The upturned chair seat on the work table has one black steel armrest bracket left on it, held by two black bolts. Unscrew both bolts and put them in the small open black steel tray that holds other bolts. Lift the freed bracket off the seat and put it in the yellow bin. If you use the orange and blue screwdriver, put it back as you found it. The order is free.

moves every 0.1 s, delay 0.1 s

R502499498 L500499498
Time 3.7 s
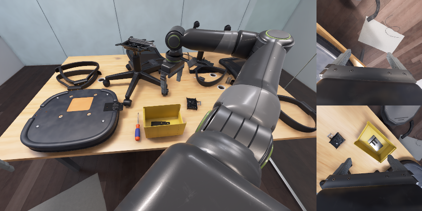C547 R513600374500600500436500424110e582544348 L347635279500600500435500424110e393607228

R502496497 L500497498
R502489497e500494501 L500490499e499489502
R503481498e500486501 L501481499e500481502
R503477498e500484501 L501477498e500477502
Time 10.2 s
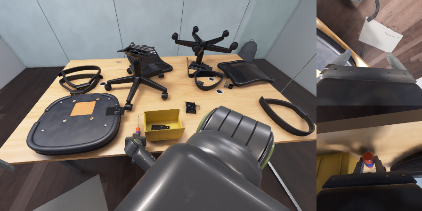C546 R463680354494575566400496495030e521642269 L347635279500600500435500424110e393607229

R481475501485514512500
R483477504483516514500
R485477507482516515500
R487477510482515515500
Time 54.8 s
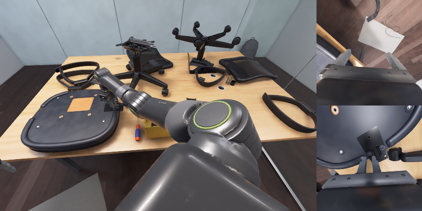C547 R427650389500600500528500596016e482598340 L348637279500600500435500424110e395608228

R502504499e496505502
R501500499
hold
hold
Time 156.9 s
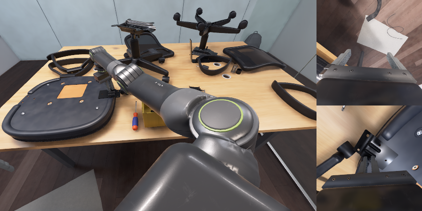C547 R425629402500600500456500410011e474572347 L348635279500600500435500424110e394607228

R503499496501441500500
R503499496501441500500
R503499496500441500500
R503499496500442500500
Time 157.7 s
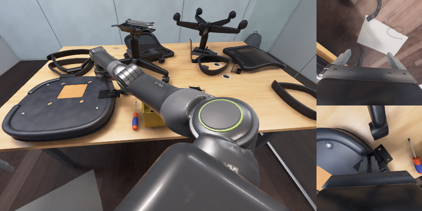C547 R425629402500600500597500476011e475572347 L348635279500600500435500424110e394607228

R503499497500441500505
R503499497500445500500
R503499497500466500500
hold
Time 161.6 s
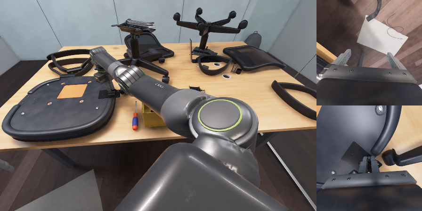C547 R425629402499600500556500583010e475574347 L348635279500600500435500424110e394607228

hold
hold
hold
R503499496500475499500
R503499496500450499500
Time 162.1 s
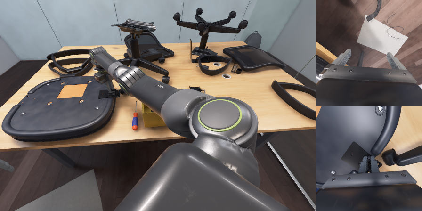C547 R425629402500600500533500594010e475573347 L348635279500600500435500424110e394607228

R503499496500442500500
R503499496500442500500
R503499496500441500500
R503499496500441500500
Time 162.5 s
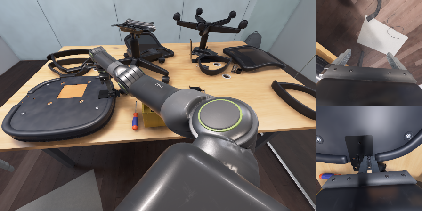C547 R425629402500600500457500590010e475573347 L348635279500600500435500424110e394607228

R503499496500441500500
R503499496500441500500
R503499496500441500500
R503499496500442500500
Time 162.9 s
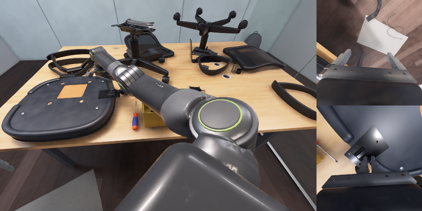C547 R425629402500600500403500523010e475573347 L348635279500600500435500424110e394607228

R503499496500442500500
R503499496500441500500
R503499496500441500500
R503499496500441500500
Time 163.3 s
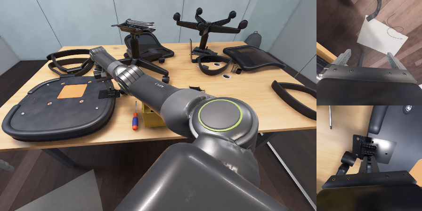C547 R425629402500600500421500438010e475573347 L348635279500600500435500424110e394607228

R503499496500441500500
R503499496500441500500
R503499496501441500500
R503499496501441500500
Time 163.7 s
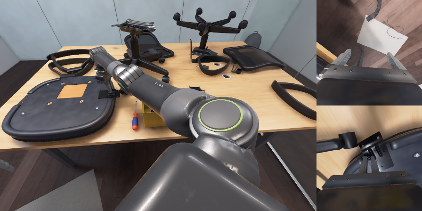C547 R425629402500600500499500400010e475573347 L348635279500600500435500424110e394607228

R503499496500441500500
R503499496500441500500
R503499496500442500500
R503499496500442500500
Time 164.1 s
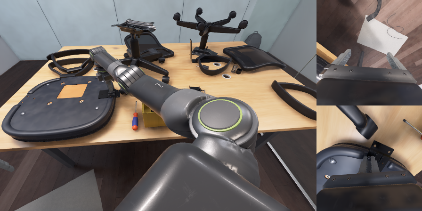C547 R425629402500600500577500437010e475573347 L348635279500600500435500424110e394607228

R503499496500441500500
R503499496500441500510
R503499496501441500505
R503499496501445500500
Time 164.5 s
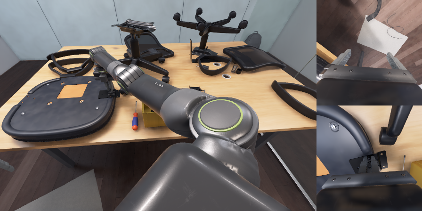C547 R425629402500600500598500521010e475573347 L348635279500600500435500424110e394607228

R503499496500466500500
hold
hold
R502499498500500500500
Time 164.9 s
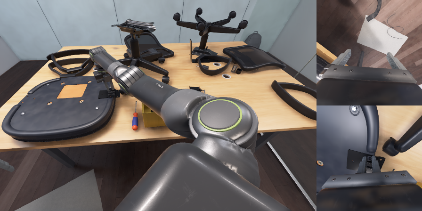C547 R425629402500600500587500549015e475574347 L348635279500600500435500424110e394607228

hold
hold
hold
R503498497500525500500
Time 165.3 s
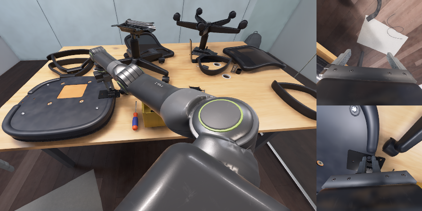C547 R425629402500600500587500549015e474572347 L348635279500600500435500424110e394607228

R503498497500550500500
R503498497501558500500
R503498496501559500500
R503498496500559501500
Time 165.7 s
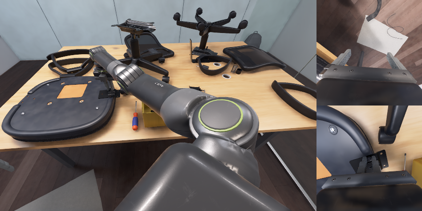C547 R425629402500600500595500470015e475573347 L348635279500600500435500424110e394607228

R502498496500558501500
R503499496500558500500
R503499496500559500500
R503499497500559500500
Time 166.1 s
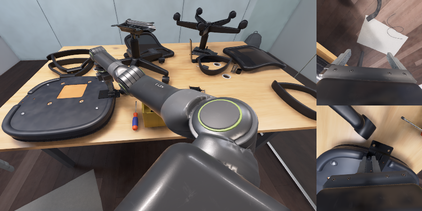C547 R425629402500600500537500407015e475574347 L348635279500600500435500424110e394607228

R502498497500559500500
R502498497500559500500
R503499496500559500500
R503498496500559500500
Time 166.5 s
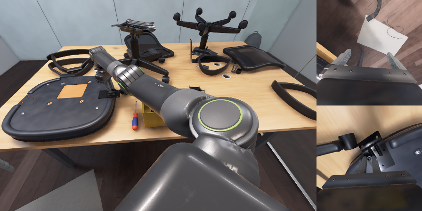C547 R425629402500600500450500413015e475573347 L348635279500600500435500424110e394607228

R503498496500559501500
R502498496500558501500
R503500497500558500500
R502498497500559500500
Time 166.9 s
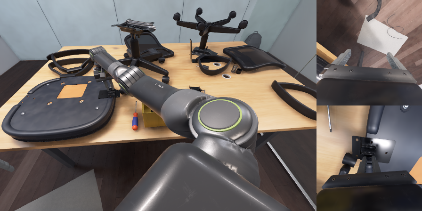C547 R425629402500600500401500484015e475573347 L348635279500600500435500424110e394607228

R503498496500559500500
R503498496500559501500
R503499497500559501500
R503499497500559500500
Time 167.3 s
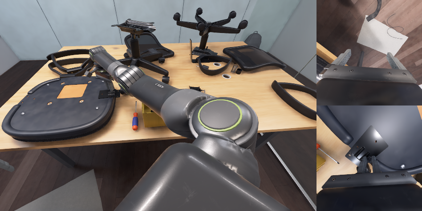C547 R425629402500600500426500568015e475573347 L348635279500600500435500424110e394607228

R502498497500558500500
R502499496500558500500
R503499496500559500500
R503499497500559500500
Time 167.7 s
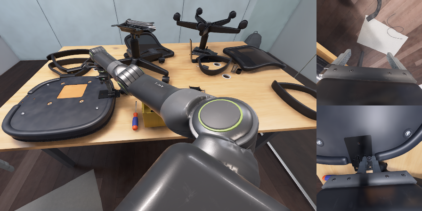C547 R425629402500600500507500600015e475572347 L348635279500600500435500424110e394607228

R503499497500555500485
R503499497501534500500
hold
hold
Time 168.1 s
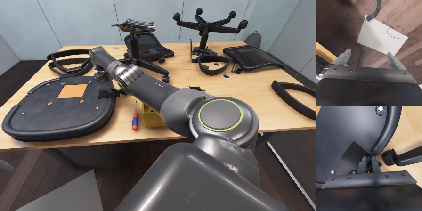C547 R425629402500600500556500583011e475573347 L348635279500600500435500424110e394607228

R503499496500500500500
hold
hold
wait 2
R503499496500475500500
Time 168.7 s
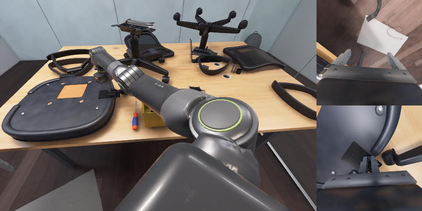C547 R425629402500600500552500586011e475573347 L348635279500600500435500424110e394607228

R503499496500451500500
R503499496500442500500
R503499496500441500500
R503499496500441500500
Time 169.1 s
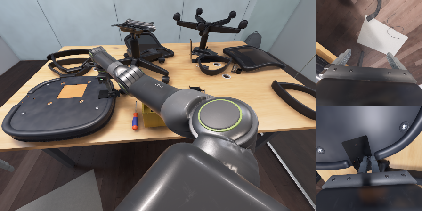C547 R425629402500600500478500598011e475574347 L348635279500600500435500424110e394607228

R503499496500442500500
R503499496500442500500
R503499496500441500500
R503499496500441500500
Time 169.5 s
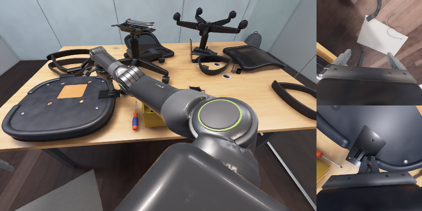C547 R425629402499600500410499544011e475574347 L348635279500600500435500424110e394607228

R503499496500441500500
R503499496500441500500
R503499496500441500500
R503499496500441500500
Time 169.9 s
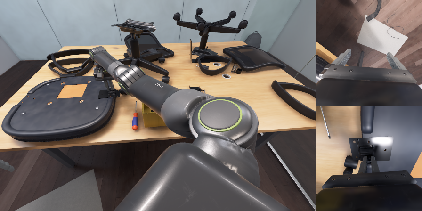C547 R425629402499600500410499457011e475573347 L348635279500600500435500424110e394607228

R503499496501441500500
R503499496501442500500
R503499496500442499500
R503499496500441499500
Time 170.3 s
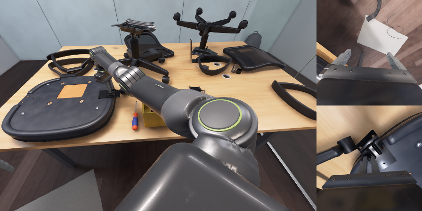C547 R425629402500600500476500403011e475573347 L348635279500600500435500424110e394607228

R503499496500441500500
R503499496500441500500
R503499496501441500500
R503499496501441500500
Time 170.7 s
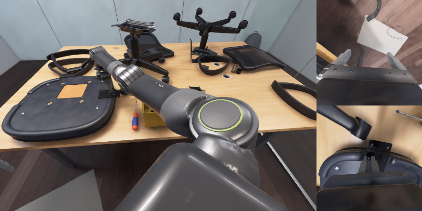C547 R425629402500600500561500421011e475573347 L348635279500600500435500424110e394607228

R503499496500441500500
R503499496500441500500
R503499496500442500510
R503499496500442500505
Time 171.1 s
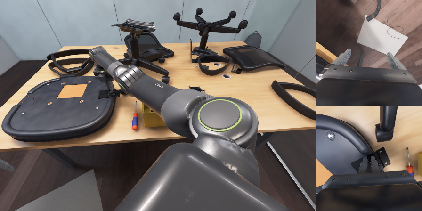C547 R425629402500600500600500499011e475573347 L348635279500600500435500424110e394607228

R503499496500445500500
R503499496500466500500
R503499497500488500500
hold
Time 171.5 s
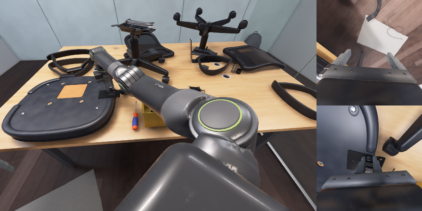C547 R425629402500600500587500549016e475573347 L348635279500600500435500424110e394607228

hold
hold
hold
hold
R503498497500525500500
